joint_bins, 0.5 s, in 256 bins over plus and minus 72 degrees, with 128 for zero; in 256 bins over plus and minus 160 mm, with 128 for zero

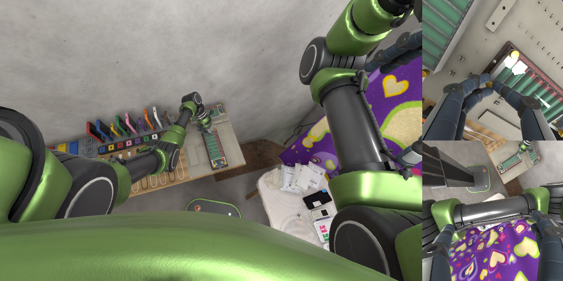R joints -3 76 130 -2 114 2, 272 -206 1622, 0 0 -100, 100 0 0, 126, tips 0 -75 146, 12 74 147, -12 74 147. L joints -4 22 54 35 -96 60, 547 126 901, 0 -1 -100, -52 -85 1, 0, tips 0 7 145, 12 -12 147, -12 -5 145. Torso joints 832. Base. Head 10 66. Camera 94 10 1814, 40 7 -91, 17 -99 0

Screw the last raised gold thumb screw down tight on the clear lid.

128 128 128 128 128 128 255 128 128 128 128 128 128 128 128 128 118 142 105 78 112 46 0 128 128 128 128 128 128 128 128 128 128 128 128 128 128 128
